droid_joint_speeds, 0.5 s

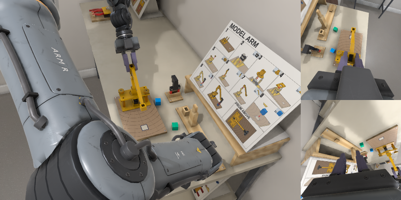R joints 44 76 -90 101 -19 10 46, 399 -327 157, 31 56 -77, -87 49 0, 32. L joints 65 55 -113 121 -22 -9 48, 299 75 200, 1 -66 -75, -100 -2 1, 22. Torso joints 594. Base. Camera 140 -680 793, 21 67 -71, 95 -30 1

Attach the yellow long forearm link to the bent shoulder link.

[0.00, 0.00, 0.00, 0.00, 0.00, 0.00, 0.00, 0.66, -0.05, -0.03, -0.01, -0.06, 0.05, 0.01, -0.05, 0.64, -0.001, 0.000, 0.000, 0.000]
